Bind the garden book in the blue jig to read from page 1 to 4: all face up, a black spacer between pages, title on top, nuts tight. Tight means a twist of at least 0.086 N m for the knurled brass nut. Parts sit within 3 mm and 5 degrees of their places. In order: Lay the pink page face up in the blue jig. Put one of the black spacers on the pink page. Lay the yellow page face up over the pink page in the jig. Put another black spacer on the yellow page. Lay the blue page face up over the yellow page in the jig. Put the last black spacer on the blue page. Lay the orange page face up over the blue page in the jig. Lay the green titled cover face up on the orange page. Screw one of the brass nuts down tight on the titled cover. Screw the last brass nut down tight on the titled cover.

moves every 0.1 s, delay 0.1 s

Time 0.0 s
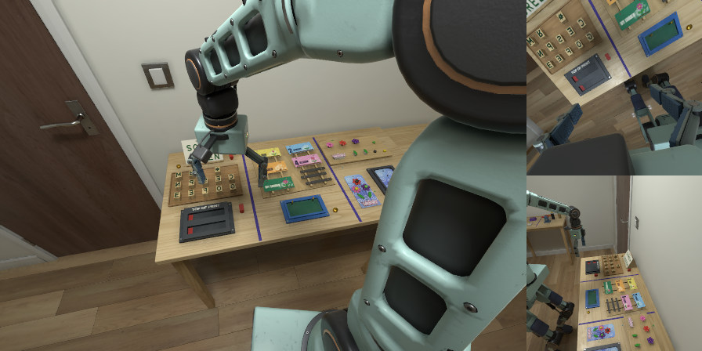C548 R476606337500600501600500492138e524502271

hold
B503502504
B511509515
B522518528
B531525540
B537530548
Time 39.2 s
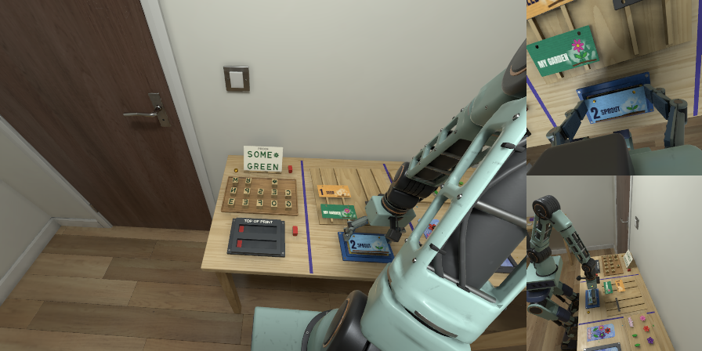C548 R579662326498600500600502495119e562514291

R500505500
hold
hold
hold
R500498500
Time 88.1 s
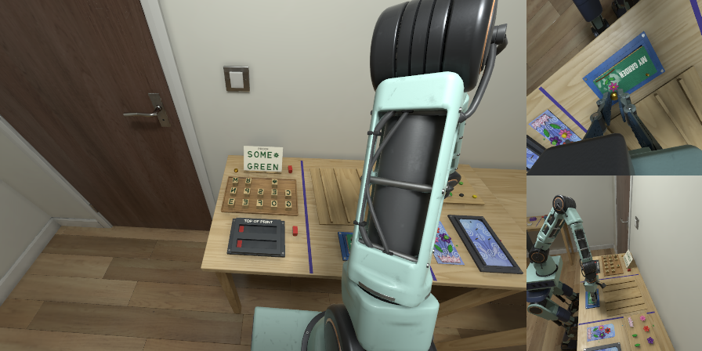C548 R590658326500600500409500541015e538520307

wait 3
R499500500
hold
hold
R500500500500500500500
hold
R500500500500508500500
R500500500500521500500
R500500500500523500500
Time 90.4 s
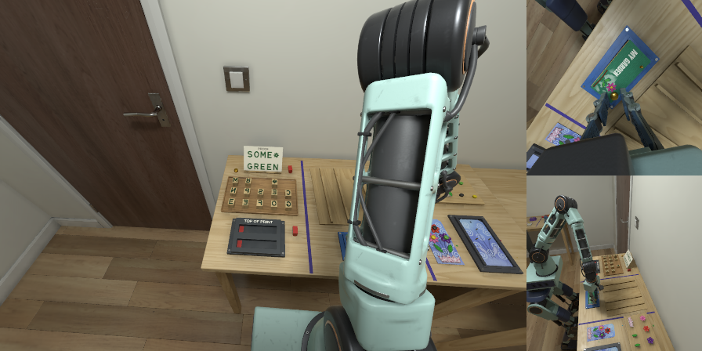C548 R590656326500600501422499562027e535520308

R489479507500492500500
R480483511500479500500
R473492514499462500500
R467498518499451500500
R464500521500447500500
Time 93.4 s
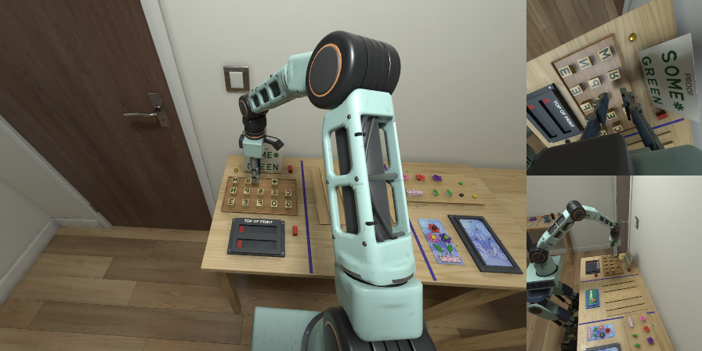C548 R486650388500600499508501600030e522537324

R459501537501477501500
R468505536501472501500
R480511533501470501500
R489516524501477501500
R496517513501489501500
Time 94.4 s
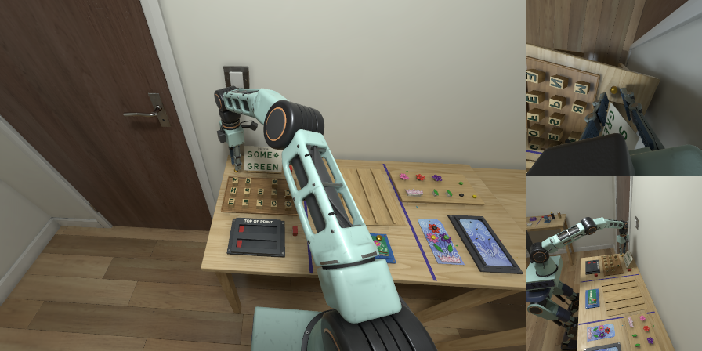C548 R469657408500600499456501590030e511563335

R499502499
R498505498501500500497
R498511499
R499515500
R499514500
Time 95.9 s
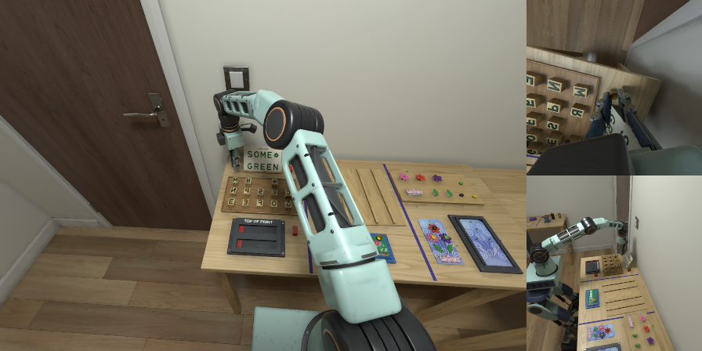C548 R469656407500600501456500590015e512558333

R532480475499490500500
R539490469499488501500
R541497468499488500500
R542500467499488500500
R542500467499489500500
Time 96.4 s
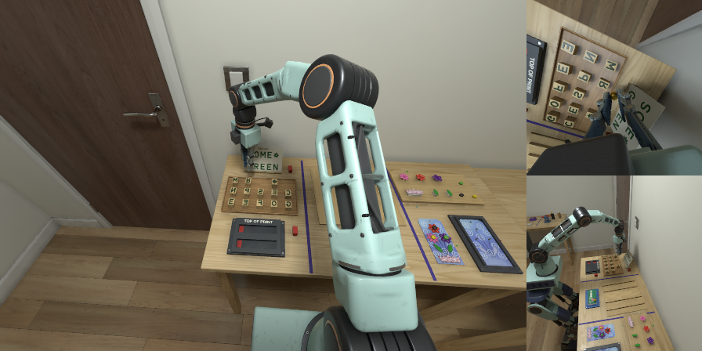C548 R487648392500600501439499580015e530537324

R542500467499489500500
R542500467499488499500
R542500467499488499500
R541500467499489500500e529483477
R542500467499488500500
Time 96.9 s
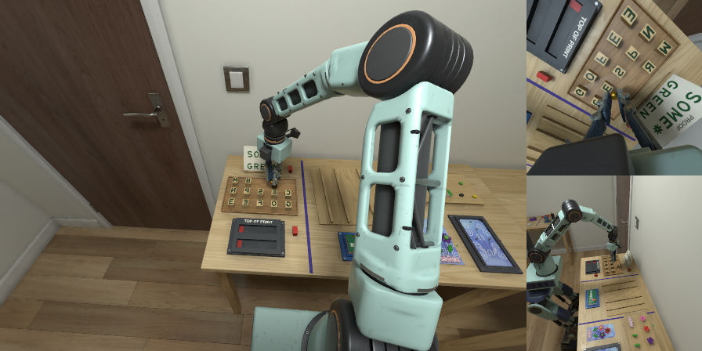C548 R512648373500600501422499563015e546524311

R543500468499488500500
R541500468499488500500
R541500468499489500500
R542500467499489500500
R541500468500488500500
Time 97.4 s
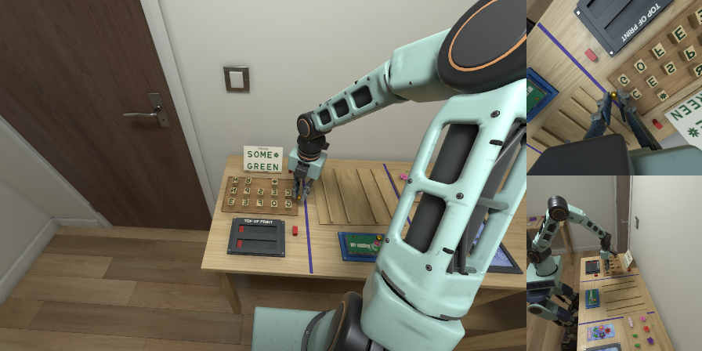C548 R533648356500600500411499546015e558516296

R542501468500488499500
R541500468499488499500
R541500468499489500500
R541500468499489500500
R539500470500489500500
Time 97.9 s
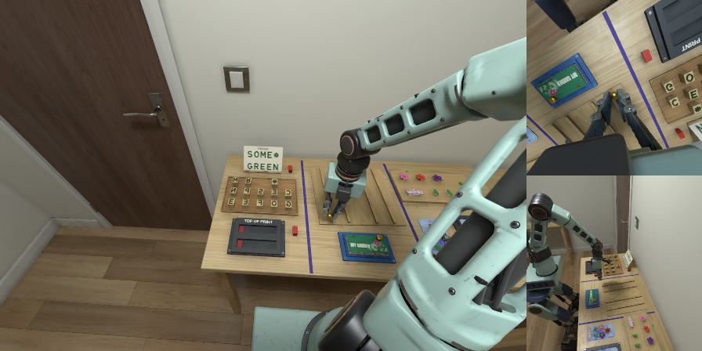C548 R556648338500600500403500525015e566511280

R534500473500490500500e516499474
R525500480499493499500e519502478
R516500488499496499500e515504485
R507500495e508502493
R502500498500499500500
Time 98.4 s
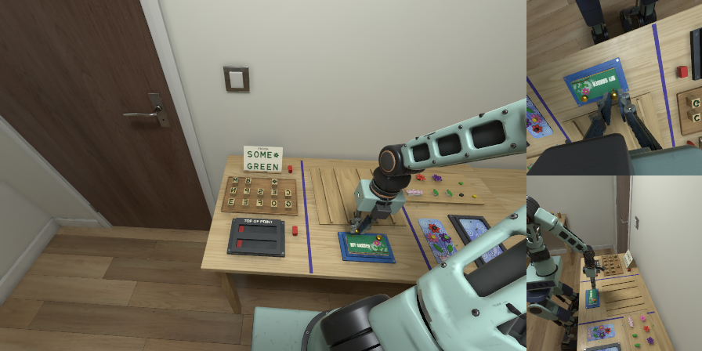C548 R570648327500600500401500512015e573512270

R500500500
hold
R500501501
R499505502
R498509503
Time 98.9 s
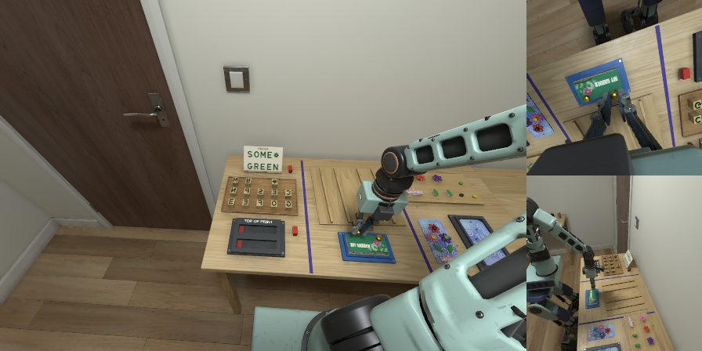C548 R570649328500600500401500511015e574512270

R499513502
R500514501
R500512500
R500509500
R500506500
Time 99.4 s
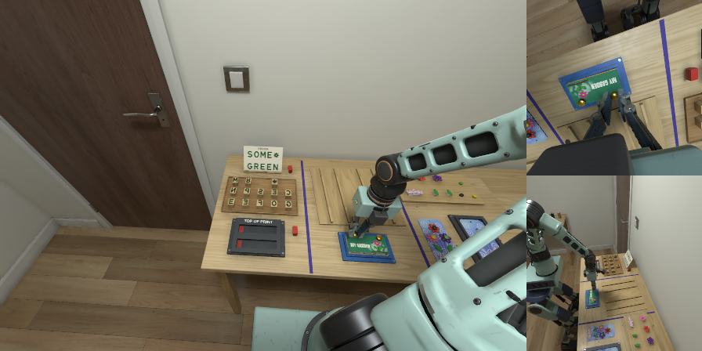C548 R569656328500600500401500511015e577515275

R500505500
R500505500
R500504500500504500500
R500502500500524500500
R500502500500546500500
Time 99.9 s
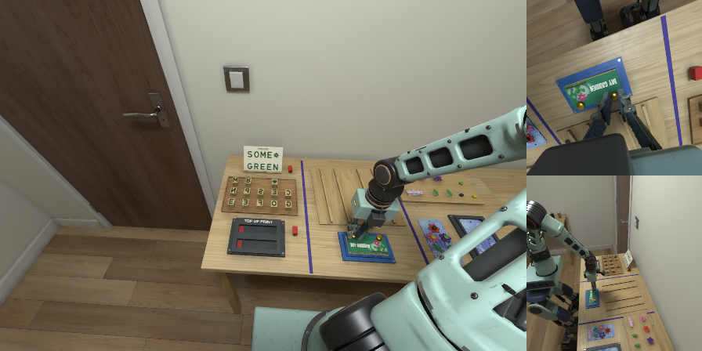C548 R569657328500600500403500526015e576516278

R500502500500556500500
R500502500500558500500
R500502500499558500500
R500502500499559500500
R500502500499558500500
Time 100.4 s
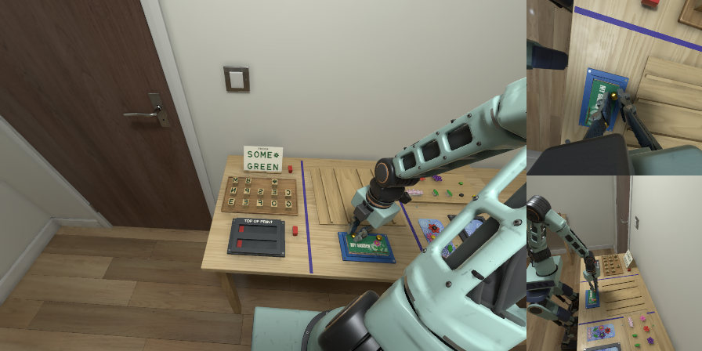C548 R569657328500600500487499599015e567513282

R500502500499558499500
R500502499499558499500
R500502499500558500500
R501502499500559500500
R501502499499559500500
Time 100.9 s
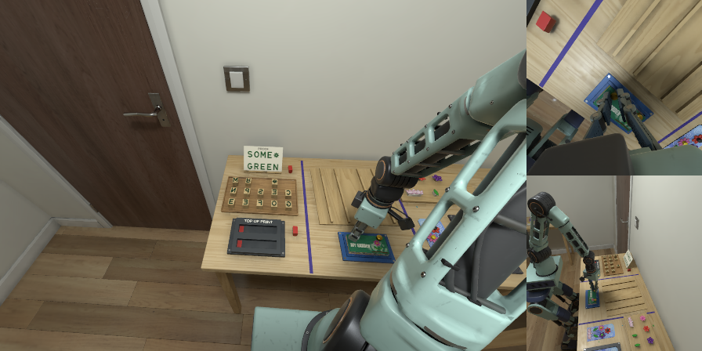C548 R570657328500600501582500558015e558511286

R500502499499559500500
R500502499499558500500
R500502499499558500500
R500502499499558500500
R500502499499558500500
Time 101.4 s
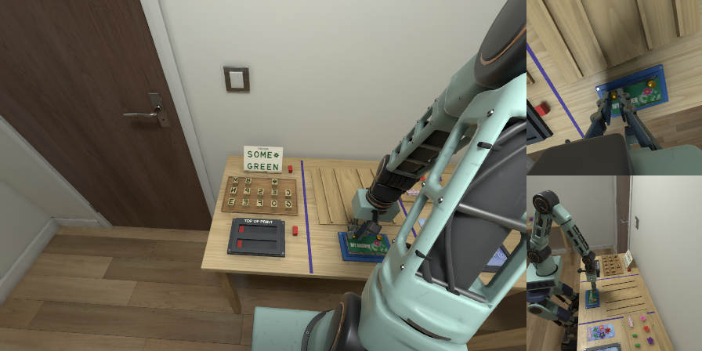C548 R570657328500600501589500455015e550510290

R500502499499558500500
R500502499499559500500
R501502499499559500500
R501502499499559500500
R500502499499559499500
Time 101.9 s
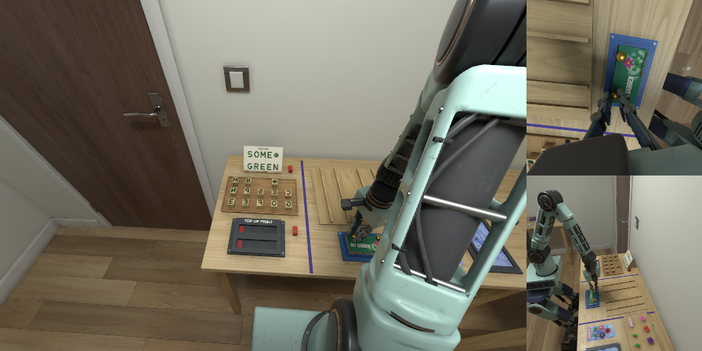C548 R570657328499600501502501400015e543511294

R500502499499558499500
R500502499499559500500
R500502499499558500500
R500502499499559500500
R500502499499559499500
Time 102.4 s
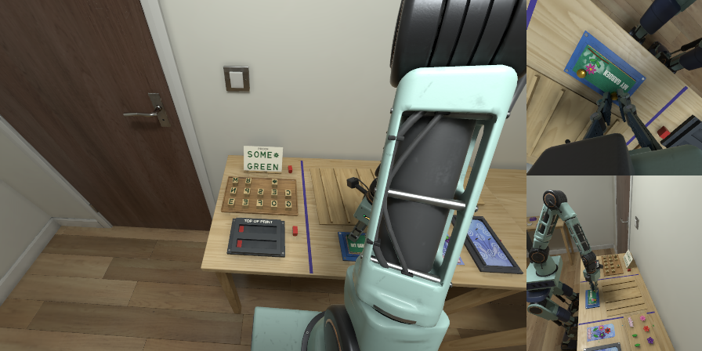C548 R570657328500600501418500443015e534513298

R500502499499558500500
R500502499499558500500
R500502499499559500500
R500502499499559499500
R500502500499555500500
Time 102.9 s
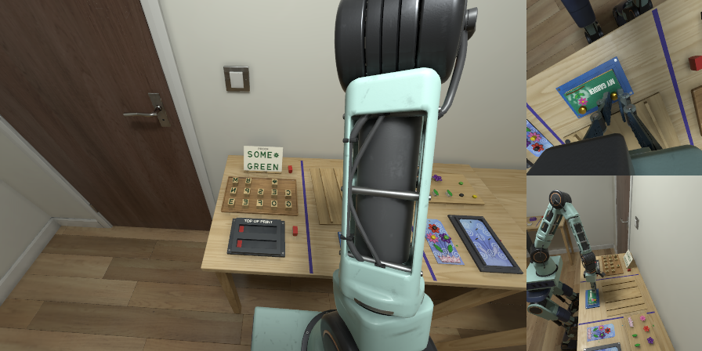C548 R570657328500600501416500554015e524517303

R500502500499535500500
hold
hold
hold
R500500500
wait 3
R500500500500500500510
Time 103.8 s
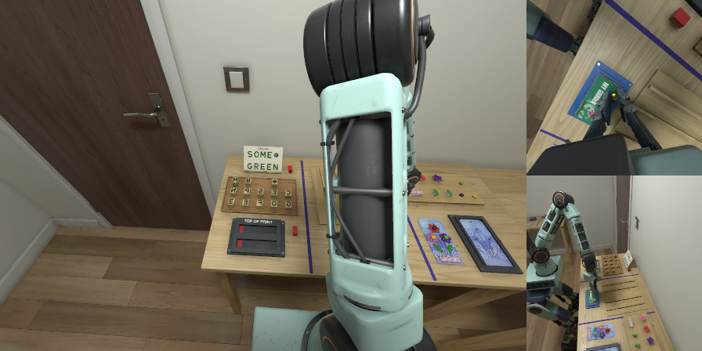C548 R570657328500600500429500570015e520518305

hold
hold
hold
R500500500500491500500
R500501500500469500500
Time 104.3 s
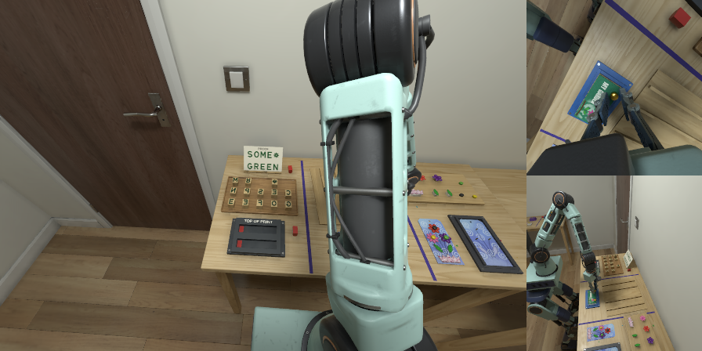C548 R570657328500600500428500569025e521518305

R500501500500451500500
R500501500500444500500
R500500501501443500500
R500500500501442501500
R500499500500443501500
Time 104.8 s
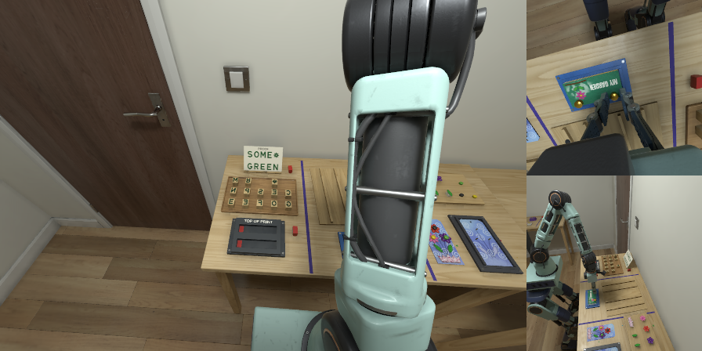C548 R570658328500600500402500482025e531514300

R500499500500443500500
R500500500501443500500
R500500500501442500500
R500500500500443500500
R500500500500442500500
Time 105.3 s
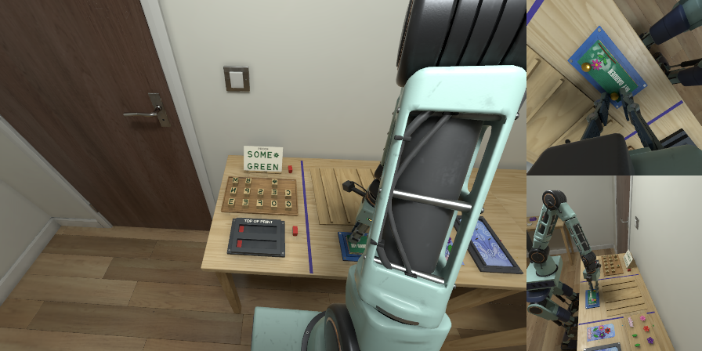C548 R570658328500600501470501405025e539512296

R500500501500442501500
R500500500500443501500
R500500500500443500500
R500500500500443500500
R500500500500443500500
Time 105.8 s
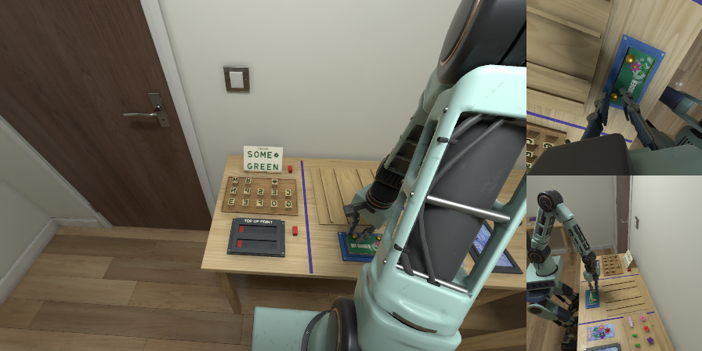C548 R570658328500600500578500437025e547511292

R500500500500443501500
R499500500500443501500
R500500500501443500500
R500500500501442500500
R500500500500443500500
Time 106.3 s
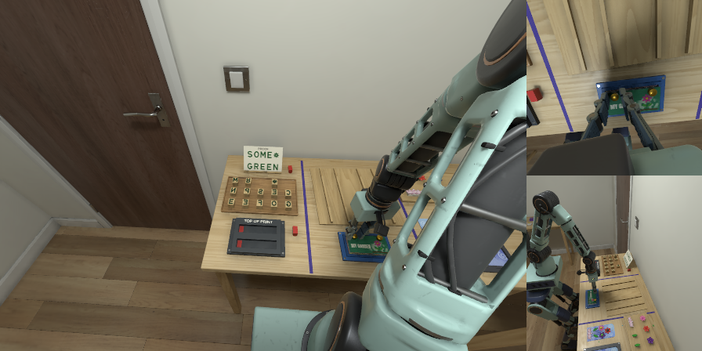C548 R570658328500600501596500529025e555511288

R500500500500443500500
R500500500500443500500
R500500500500443500500
R500500500500443501500
R500500500500443501500
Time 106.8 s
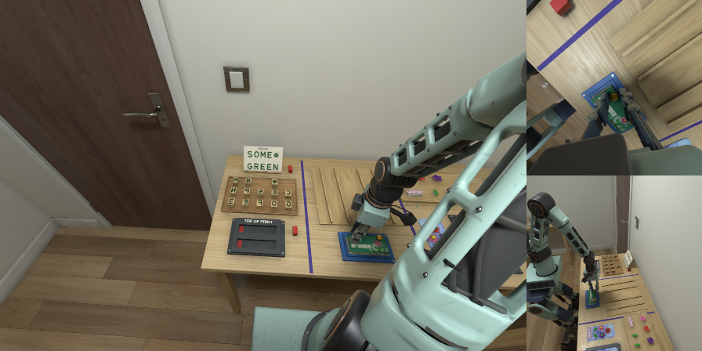C548 R570658328500600500519500598025e563512284

R500500500500443500500
R499500500501442500500
R500500500500443500500
R500500500500443500500
R500500500500443501500
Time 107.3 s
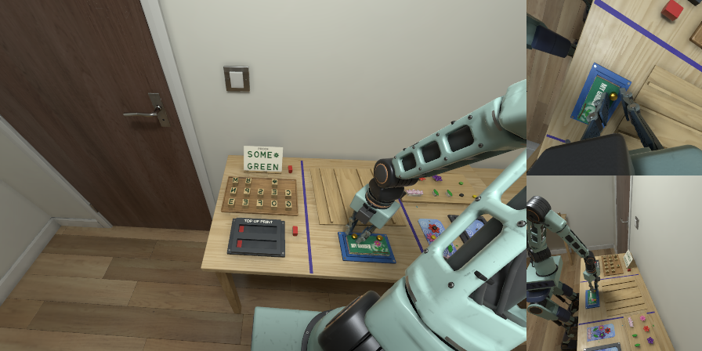C548 R570658328500600500422500562025e572514280

R500500499500452501482
R500500500501474500500
hold
R499500500500500500500
hold
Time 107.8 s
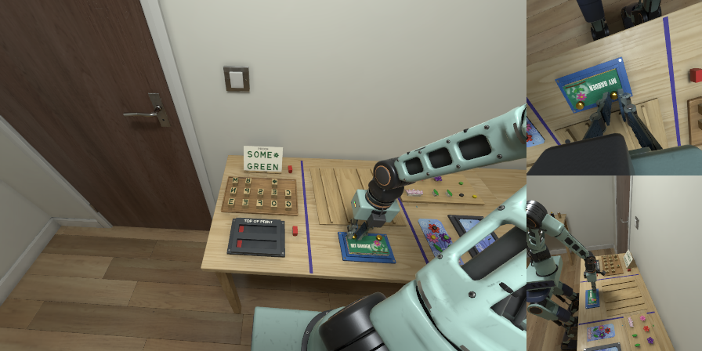C548 R569658328500600500401500511016e577516277

hold
R500500500500509500500
R500500500500532500500
R500500500500552500500
R500500500499558500500
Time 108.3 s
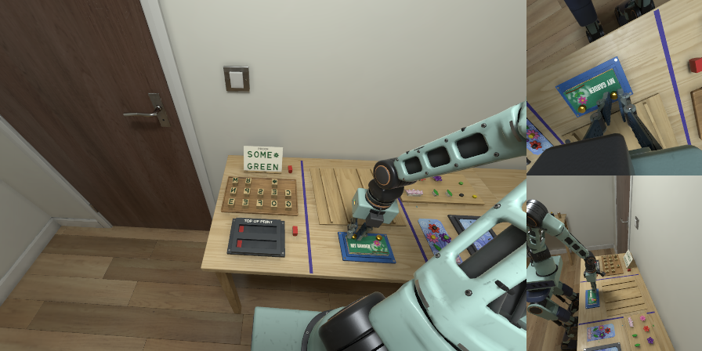C548 R569658328500600501415500552015e572514279

R500500500499559500500
R500500500500559500500
R500500500500559499500
R500500500499559500500
R500501501499558500500
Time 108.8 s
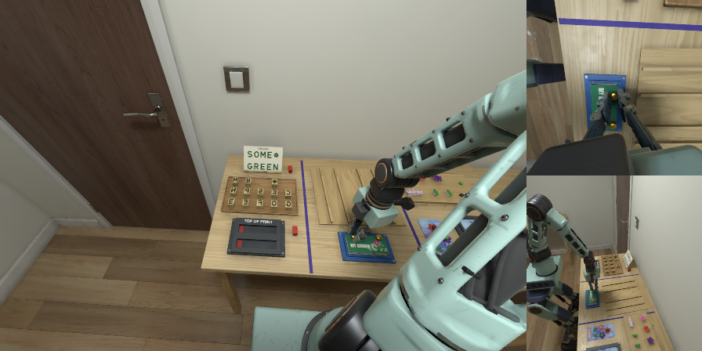C548 R570658328500600500509500600015e563512284

R500501501500558500500
R500501501500558499500
R500501500499559500500
R500501500499559500500
R501501500500559500500
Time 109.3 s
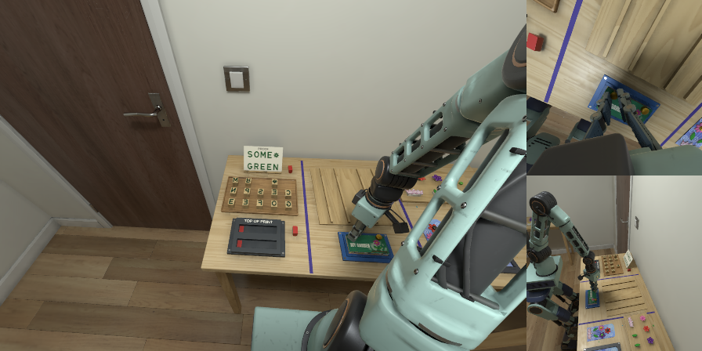C548 R569658328500600500594500535015e555511288

R501501500500558500500
R501501500499558500500
R500501500499558500500
R500501500499559500500
R500501500500559500500
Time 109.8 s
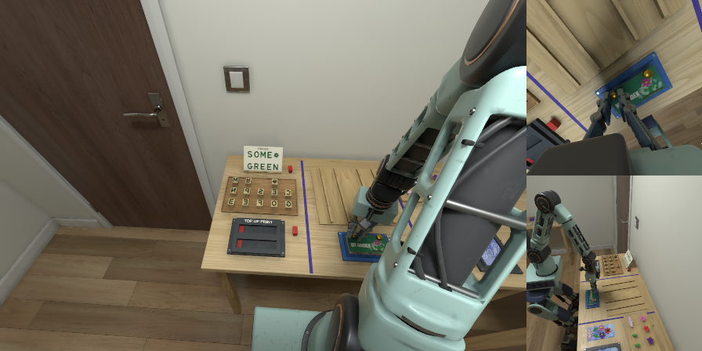C548 R570658328500600500573500432015e547511292

R500501499499558499500
R500501499499558499500
R501501499499558500500
R501501499500559500500
R501501499499559500500
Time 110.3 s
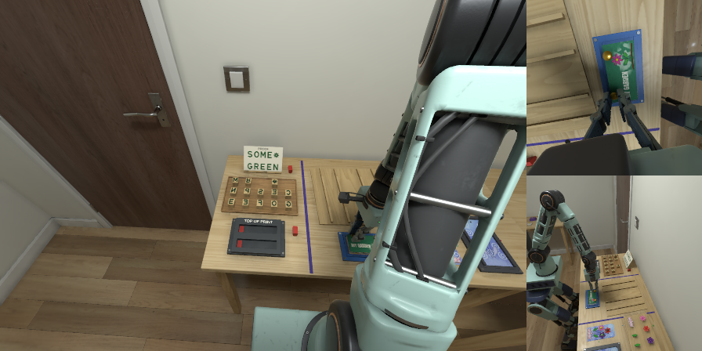C548 R570658328500600501473501404015e539512296

R500501499499560499500
R500501500499559499500
R500501499499558500500
R500501499499558500500
R500501499499558500500
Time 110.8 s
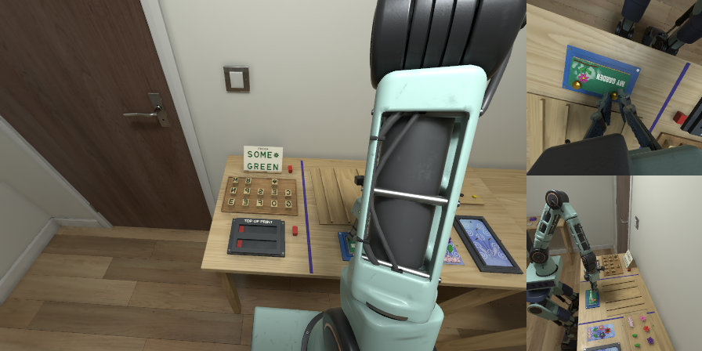C548 R570658328500600501404500472015e529515301

R500501499499559500500
R500501499499558500500
R500501499499554500500
R500501499499543499500
R500501499499522499500
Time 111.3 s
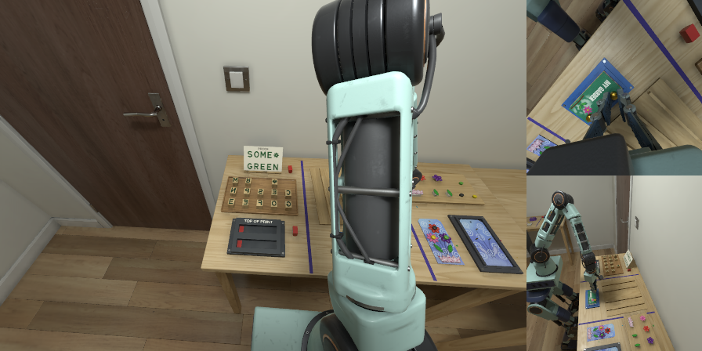C548 R570658328500600501432499574015e519519306

R500501500499506500500
hold
R500501500500500500500
hold
hold
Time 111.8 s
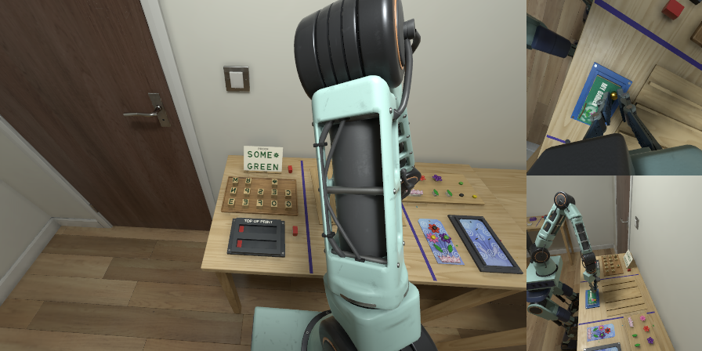C548 R570658328500600500437500578015e518520307

R500501500500499500510
hold
hold
R500500500500500500500
R500500500500491500500
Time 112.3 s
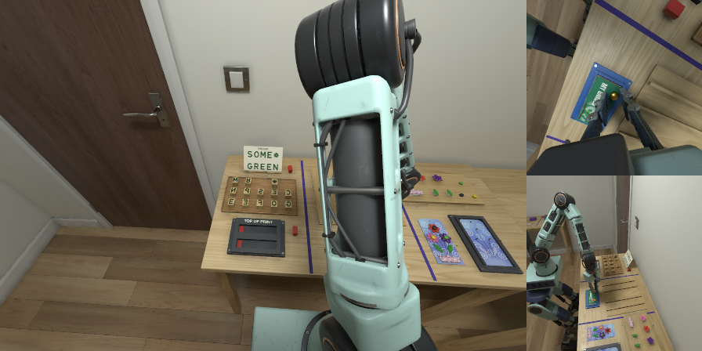C548 R570658328500600500437500577025e519520307

R500500500500470500500
R500500500500452500500
R500500500500445500500
R500499500500444500500
R500499500501444501500
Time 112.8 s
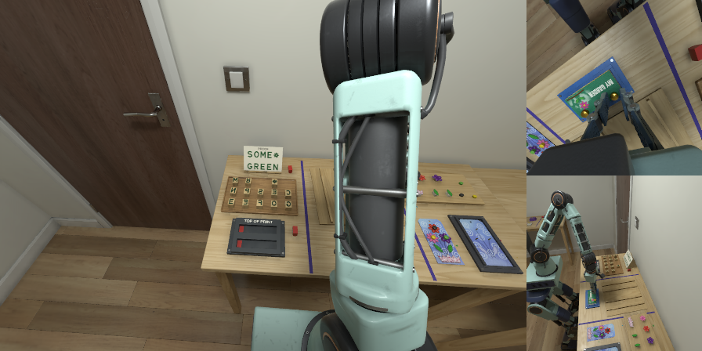C548 R570658328500600500401500516025e526516303

R500500500501445501500
R500500500500445500500
R499500501500445500500
R500500501500445500500
R500500500500445501500
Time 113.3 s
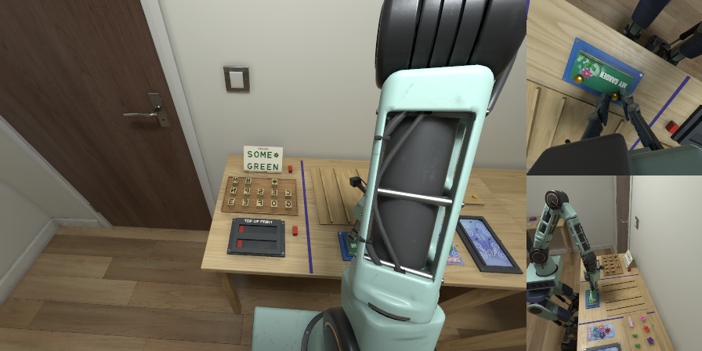C548 R570658328500600500436500423025e536513298

R500499500501444501500
R500500500501444500500
R500500500500444500500
R500500500500445500500
R500500500500444501500
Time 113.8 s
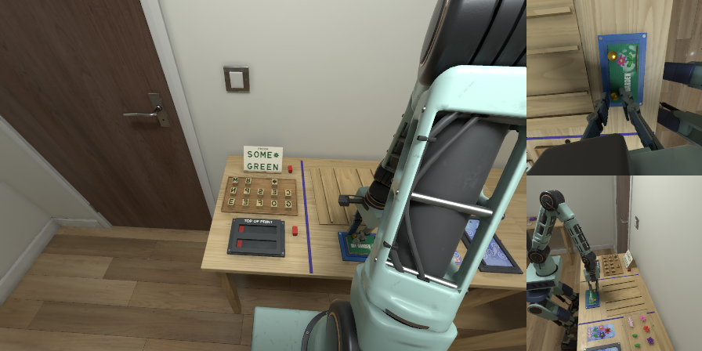C548 R570658328500600500545500411025e544511294

R500500499500445501500
R500500500500445500500
R499500500500445500500
R499500500500445500500
R500500500500445501500
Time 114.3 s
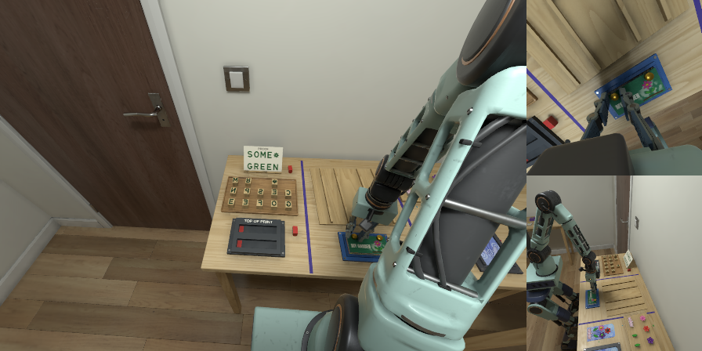C548 R570658328500600500599500485025e551511290

R500500500500445501500
R500500500501445500500
R500500500501445500500
R500500500500444500500
R500500500500444500500
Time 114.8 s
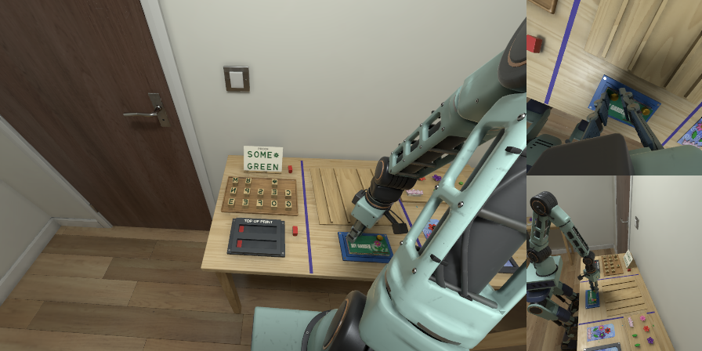C548 R570658328500600500563500578025e559511286

R500500500500445500500
R500500500500445501500
R500500501500445501500
R500500500500446500500
R500500500501453500482
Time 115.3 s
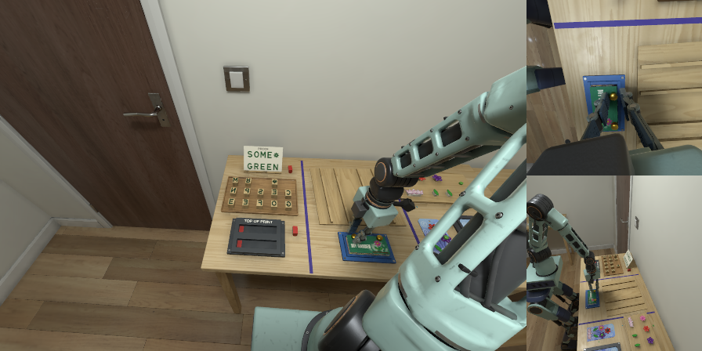C548 R569658328500600500454500589025e567513282

R500500500500474500500
hold
hold
hold
hold
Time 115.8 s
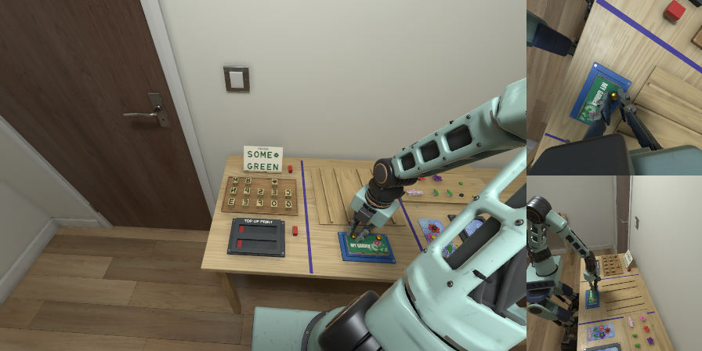C548 R569658328500600500435500576015e569514282

R500500500500509500500
R500500499500532500500
R500500499500551500500
R500500500500558500500
R500500500500559500500
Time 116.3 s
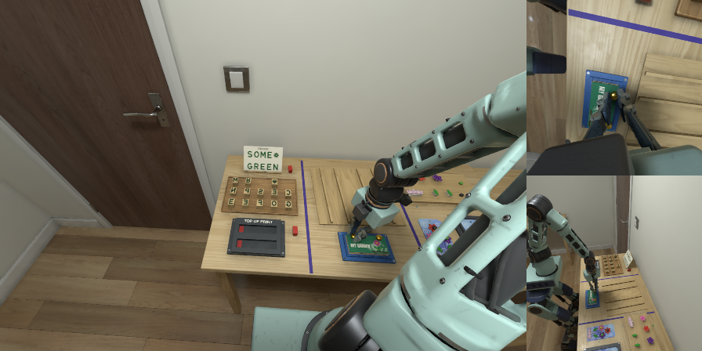C548 R570658328500600500484500599015e564512284

R500500500500558500500
R500500500499558500500
R500500500499559500500
R500500500500559500500
R500500500500558500500
